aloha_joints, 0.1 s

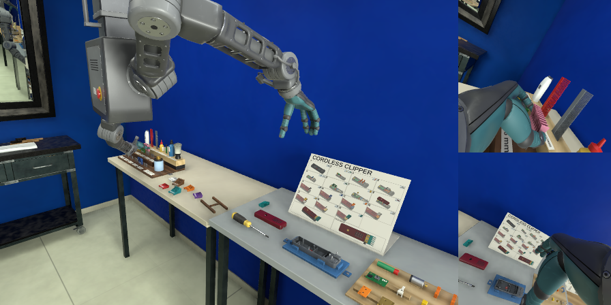R joints 38 126 -49 124 106 -34 8, 392 -509 1341, 0 0 -100, 100 0 0, 96, tips 15 -12 123, 21 106 124, 4 106 125, -13 107 122. L joints -8 19 51 53 -13 15 101, 319 792 969, 90 22 -38, 18 -97 -13, 27, tips 15 -18 124, 15 -76 125, 6 -45 63, -10 -42 56. Torso joints 618. Base. Camera -262 -1103 1534, 54 79 -30, 83 -55 3
[-0.146, 0.337, 0.885, 0.924, -0.227, 0.268, 1.760, 0.28, 0.015, -0.018, 0.124, 0.015, -0.076, 0.125, 0.006, -0.045, 0.063, -0.010, -0.042, 0.056, 0.659, 2.200, -0.856, 2.160, 1.851, -0.596, 0.142, 1.00, 0.015, -0.012, 0.123, 0.021, 0.106, 0.124, 0.004, 0.106, 0.125, -0.013, 0.107, 0.122, 0.618, 0.000, 0.000, 0.000]

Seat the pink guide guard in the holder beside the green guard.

[-0.144, 0.335, 0.887, 0.918, -0.228, 0.272, 1.756, 0.12, 0.016, -0.031, 0.122, 0.016, -0.063, 0.124, 0.006, -0.045, 0.063, -0.010, -0.041, 0.057, 0.659, 2.200, -0.856, 2.160, 1.851, -0.596, 0.141, 1.00, 0.015, -0.012, 0.123, 0.021, 0.106, 0.124, 0.004, 0.106, 0.125, -0.013, 0.107, 0.122, 0.618, 0.000, 0.000, 0.000]
